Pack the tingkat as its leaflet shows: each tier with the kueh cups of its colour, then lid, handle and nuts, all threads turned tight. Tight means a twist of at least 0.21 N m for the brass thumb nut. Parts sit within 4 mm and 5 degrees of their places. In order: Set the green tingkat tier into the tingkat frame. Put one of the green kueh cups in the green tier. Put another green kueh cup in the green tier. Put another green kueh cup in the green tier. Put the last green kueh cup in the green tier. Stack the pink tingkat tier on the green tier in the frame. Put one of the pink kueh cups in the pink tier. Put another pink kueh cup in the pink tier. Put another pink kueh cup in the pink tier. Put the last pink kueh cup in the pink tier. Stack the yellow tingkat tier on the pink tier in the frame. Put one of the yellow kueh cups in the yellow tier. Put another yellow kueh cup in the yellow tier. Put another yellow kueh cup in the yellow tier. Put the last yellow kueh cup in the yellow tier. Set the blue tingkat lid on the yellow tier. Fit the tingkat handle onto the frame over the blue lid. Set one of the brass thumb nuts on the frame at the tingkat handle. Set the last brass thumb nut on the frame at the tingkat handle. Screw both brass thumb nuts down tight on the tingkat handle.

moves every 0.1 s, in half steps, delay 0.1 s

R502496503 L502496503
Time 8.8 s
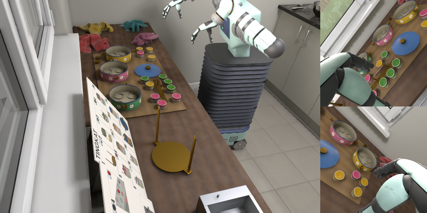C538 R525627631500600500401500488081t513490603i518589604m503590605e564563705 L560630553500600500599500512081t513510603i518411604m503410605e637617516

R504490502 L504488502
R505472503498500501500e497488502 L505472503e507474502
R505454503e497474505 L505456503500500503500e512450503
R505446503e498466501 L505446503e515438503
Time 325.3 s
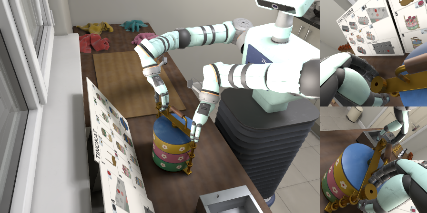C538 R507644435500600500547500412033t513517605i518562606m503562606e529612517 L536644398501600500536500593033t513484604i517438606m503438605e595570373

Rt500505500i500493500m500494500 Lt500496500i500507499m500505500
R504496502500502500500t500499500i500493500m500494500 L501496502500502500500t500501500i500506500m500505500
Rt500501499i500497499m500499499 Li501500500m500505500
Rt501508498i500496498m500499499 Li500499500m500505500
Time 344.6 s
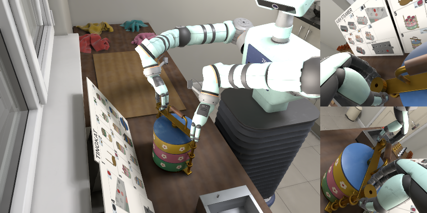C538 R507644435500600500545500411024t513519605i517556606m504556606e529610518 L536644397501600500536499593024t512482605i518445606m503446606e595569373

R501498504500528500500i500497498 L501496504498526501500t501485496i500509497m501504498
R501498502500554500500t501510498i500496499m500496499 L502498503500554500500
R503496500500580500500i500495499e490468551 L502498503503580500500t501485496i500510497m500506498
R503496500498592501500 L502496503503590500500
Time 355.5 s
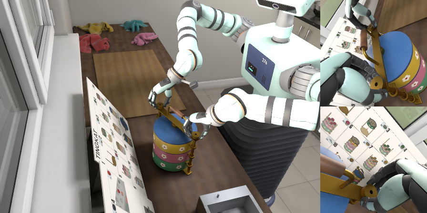C538 R507644435500600499401500487021t511521604i518554605m503555605e537580511 L536644397501600499582499443021t515477605i517443605m504445605e620585356

Rt506513497
hold
hold
L501496502
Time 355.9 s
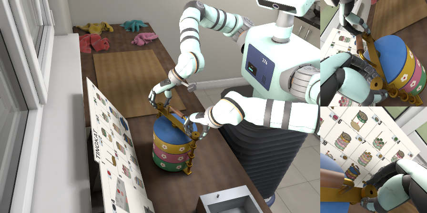C538 R506644435500600500400500495021t511521604i518554605m503555605e538579508 L536644398500600500577500437021t514478604i517444605m504445605e620586355

R504496502
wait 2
R504496502t505510498i500493498m500496499 Lt498490497i500506498m500503499
R505496503t502504500i500498500m500499500 L502494503499500498500t499497500i500502500m500501500
R505496503499500498500t500499500i500501500m500501500 Lt500501500i500499500m500499500
R502496503499496498500t500498500 L502494503500498500500t500501500i500499500m500499500
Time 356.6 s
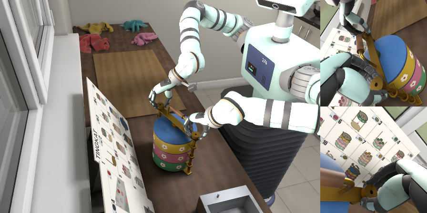C538 R507644435500600500400500495022t511521604i518555606m503556606e538579508 L536644397501600500578500437022t514479604i518444605m504445605e620586355

R502496503500488500500t500497499i499501499m500501499e495504507 L502496503500488500500t500502500i500498500m500498500
R502496503500474500500t500497500i500502500m500502500 L502496503498472501500t500502500i500498500m500497500e501490504
R504498505500444500500t500495500i500507500m500506500 L502496503497446500500t500505500i500495500m500494500
R504496505500416500500t501497501i500507500 L502496503499420498500t499504500
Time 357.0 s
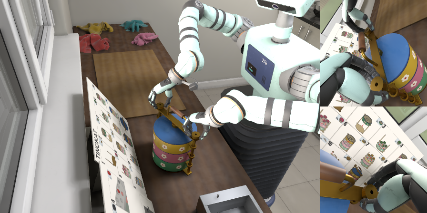C538 R507644435500600500401500484027t511519604i518557605m503558605e537579511 L536644397500600500584500446026t514481605i518441606m504443605e621584356

R502496506499402498500i500504500 L502498506500410500500
R501498504499400498500 L499496506498408501500
R500498503498402501500t501500500 L500496503498406501500m500499500
R500498503497402500500 L500496500501406502500e435470531
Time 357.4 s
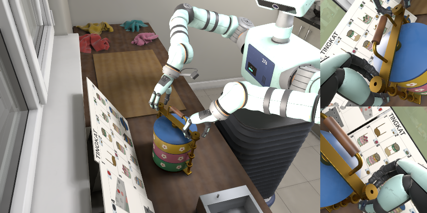C538 R508644435501600501434501425035t512516605i518563605m503563605e529589526 L537644398501600500600499507035t513485605i518437605m504438605e618581358

R501498504499400498500 L500498500500406500500
R501496504497400500500 L501498502497406500500
R501498504497402500500 L502498503497406500500
R501498504498408501500 L502496503499412498500
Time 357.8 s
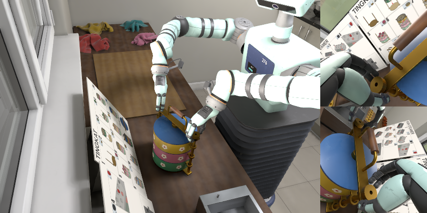C538 R507644435500600500503500400035t512516605i518563606m503564605e527604528 L536644397500600500571500570035t513485605i518437605m504437605e604573365

R504498502498442501500 L502496503499444498500
R506498501500480500500 L504496502
hold
hold
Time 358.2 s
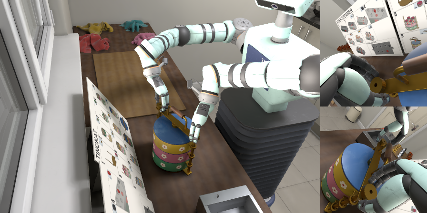C538 R507644435501600500546499411035t512516605i518563606m503564605e529609518 L536644397500600500536500593035t513485605i518437605m504437605e595568374

R502496503
hold
hold
R500496503
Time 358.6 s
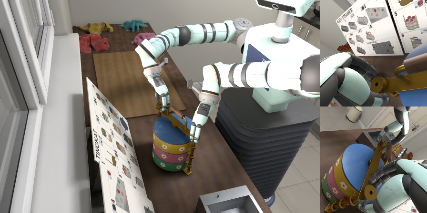C538 R507644435500600500546500411035t512516605i518563606m503564605e529609518 L536644397501600500536500593035t513485605i518437605m504437605e595568374

hold
hold
hold
R502498503t500505500i500494500m500495500 L501496502t500494500i500505500m500505500
R505498503 L500498500500500503500
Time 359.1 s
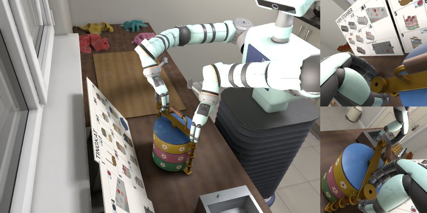C538 R507644435500600500546500411035t512516605i518563606m503564605e529608518 L536644397501600500536500593035t513485605i518437605m504437605e595568374

R505498503500502503500t500505500i500494500m500495500 Li500506500m500505500
Rt500505500i500494500m500495500 L503496500500502500500i500506500m500505500
Rt501500500i500494500m500495500 Lt499500500i500506500m500505500
Rt500499500i500499500m500495500 Li500501500m500505500
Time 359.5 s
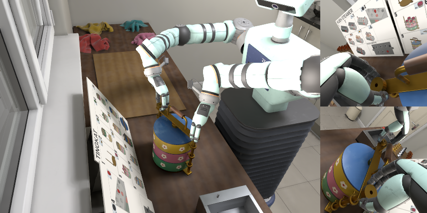C538 R507644436499600500545500411025t512520605i518556606m503558605e528608519 L536644397500600500537500593025t513481605i518443606m504443605e595568374

R501498502500502500500t501504499i500496499m500499499 L501498502500502500500t500498499i500502499m500501499
R501498504500504500500t501511498i500494498m501499499 L502498503500504500500t500492498i500505498m500501499
R501496504500512500500t501516496i499491497m501498498 L502496503500512500500t501487497i499508498m500502499
R501496502499526498500t501512497i499493498m500497499 L502496503500524500500t501486497i499509498m500503499
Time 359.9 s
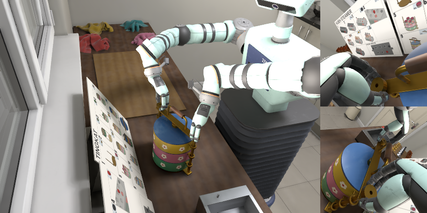C538 R507644435499600500544500410023t513520605i518555606m503556605e528608519 L536644397500600500538500592023t513481605i518445605m504445605e595568373

R501496502500556500500i499492498e491480540 L502496503500544500500
R501496502500574500500t501512497i499491497m500496499 L501496502498554501500t500490498i500508498
R503496500497552500500t502513497 L501496502498536501500i500509498
R501496502t504514497i499491497m500494498 Lt499489497i500510497
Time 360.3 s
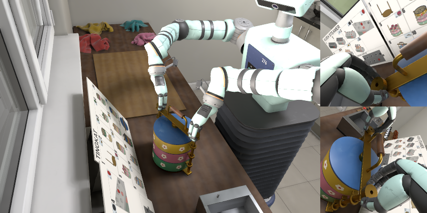C538 R507644435500600501508501400021t511522604i518554606m503556605e527604527 L536644397500600499563500577021t514479604i517444606m503446605e602573367

Rt505513497i499493498m500495498 Lt498487497i500511497m500503499
Rt506515497i499492498m500494498 Lt498486497
Rt505511498i500494499m500496499 Lt499489497i500508497
R498496504501500502500t501504499i500498499m500499499 L501496504503500500500t500496499i500503499m500501499
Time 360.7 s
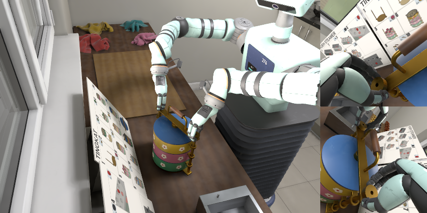C538 R508644435500600499500499400021t510522604i518553605m503556605e527603529 L536644397500600499567501574021t514479605i518445606m503446605e603573366

R495496504t500499500i500500499m500501500 Lt501501500i500499500m500499500
Rt499498500i499501500m500501500 L500496503t501501500i500499500m500498500
R500496503500496500500t499498500i499501500m500502500 L500496503500498500500t500502500i499498500m500498500
R501496504500486500500t500498500i499502500m500503500 L501496504500488500500t500502500i499497500m500497500
